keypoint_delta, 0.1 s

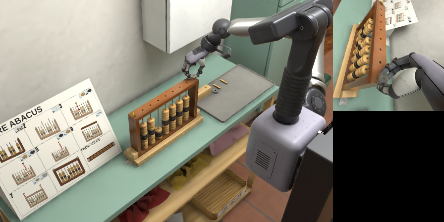R 100 862 1172, 1 100 0, -98 1 -17, 16, tips 11 25 104, 20 55 105, 5 53 104, -9 34 49. Base. Camera 1086, 0 66 75, 100 0 0

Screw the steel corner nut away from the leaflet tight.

R501500500483499485514499511t502509497i499493498m500497499r500501499 B500500500
